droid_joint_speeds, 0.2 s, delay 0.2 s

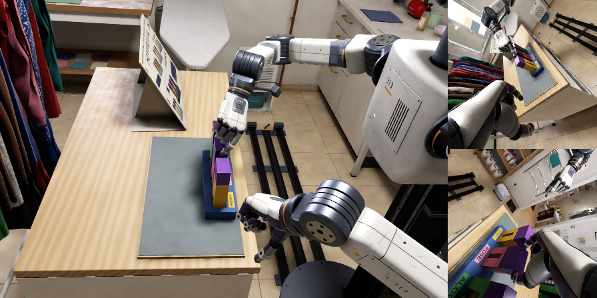R joints 67 45 -66 114 76 -60 -33, 522 -73 171, 39 1 -92, 0 100 1, 34, tips 14 13 124, 14 80 126, 6 45 63, -10 43 56, -22 42 51. L joints 52 74 -39 115 101 -67 -54, 494 288 227, 35 5 -93, -14 99 0, 36, tips 15 -12 124, 15 -82 125, 7 -43 74, -10 -40 66, -21 -39 60. Torso joints 738. Base. Camera 637 719 796, -12 -77 -62, -99 8 9

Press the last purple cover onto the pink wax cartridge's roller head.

[-0.01, 0.01, 0.00, 0.01, -0.01, 0.02, -0.01, 0.81, 0.008, -0.005, 0.001, 0.000, 0.007, 0.002, 0.000, 0.000, 0.000, 0.000, 0.000, 0.000, 0.000, 0.000, 0.000, 0.00, 0.00, 0.00, 0.00, 0.00, 0.00, 0.00, 0.63, 0.000, 0.000, 0.000, 0.000, 0.000, 0.000, 0.000, 0.000, 0.000, 0.000, 0.000, 0.000, 0.000, 0.000, 0.000, -0.001, 0.000, 0.000, 0.00]
